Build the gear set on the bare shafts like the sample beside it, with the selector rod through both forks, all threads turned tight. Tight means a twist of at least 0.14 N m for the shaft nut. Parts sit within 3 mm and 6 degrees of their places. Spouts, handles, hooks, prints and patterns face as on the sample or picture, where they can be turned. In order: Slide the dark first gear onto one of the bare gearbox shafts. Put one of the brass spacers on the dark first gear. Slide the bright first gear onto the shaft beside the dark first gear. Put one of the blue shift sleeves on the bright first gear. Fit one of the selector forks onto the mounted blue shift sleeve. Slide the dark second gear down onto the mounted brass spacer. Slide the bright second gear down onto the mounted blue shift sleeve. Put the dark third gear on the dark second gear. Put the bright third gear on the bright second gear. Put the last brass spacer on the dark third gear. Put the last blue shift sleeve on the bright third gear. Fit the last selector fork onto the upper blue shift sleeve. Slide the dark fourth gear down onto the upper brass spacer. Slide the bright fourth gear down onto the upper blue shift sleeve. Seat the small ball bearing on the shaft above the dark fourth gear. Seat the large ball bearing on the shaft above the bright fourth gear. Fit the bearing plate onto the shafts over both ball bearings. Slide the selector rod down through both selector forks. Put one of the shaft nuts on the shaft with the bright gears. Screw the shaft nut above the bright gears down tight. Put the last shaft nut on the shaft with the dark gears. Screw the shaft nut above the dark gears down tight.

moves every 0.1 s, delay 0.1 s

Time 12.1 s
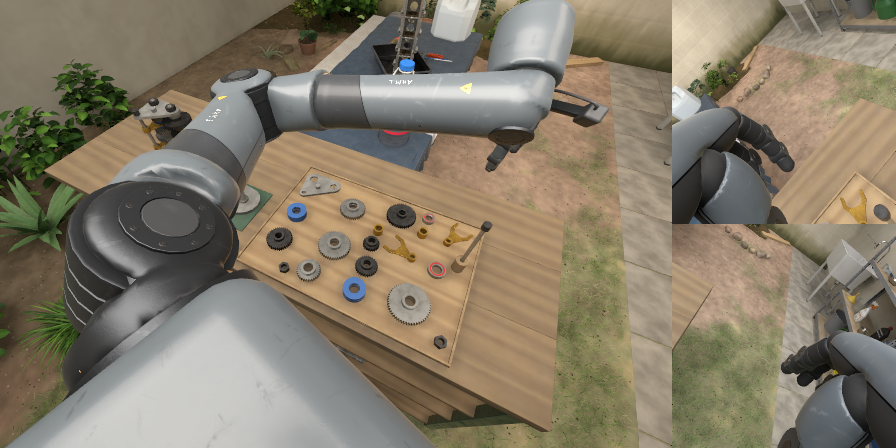C554 R642598245499600500568501573096t517487622i529606623m506607625r482607621e585502163 L567585351501600501431501427031t517488624i526424625m506456575r487460567e459561347 E543554

L455524515t501480497i498522494m500500498r500500498
L458529512t499500500i500501500m500501500r500500499
L461534509t500494499i500502500m500501500
L464539507t499506501i501488503m500500501r500500501
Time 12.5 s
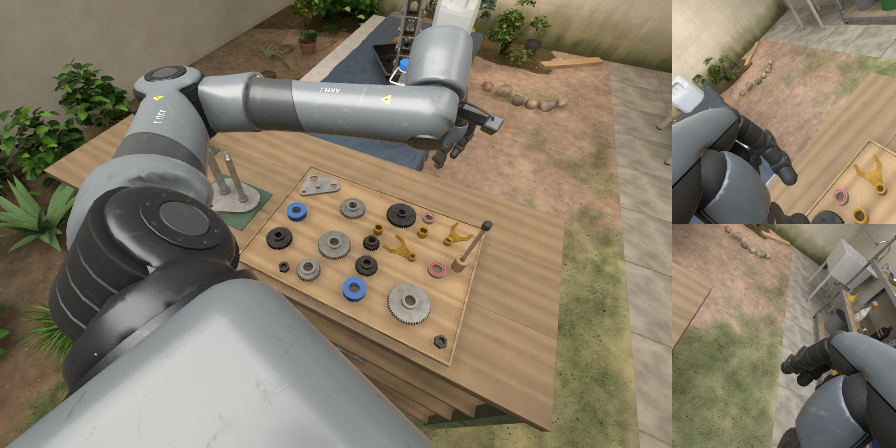C554 R642597246499600500568501573096t517487622i529606623m506607625r482607621e585501163 L550593357500600501431501427012t517476623i525438622m506456574r487460566e442559343 E543554

L467541505t500503500
L474538503499496499500
L481532502498491498500
L486527501497487497500
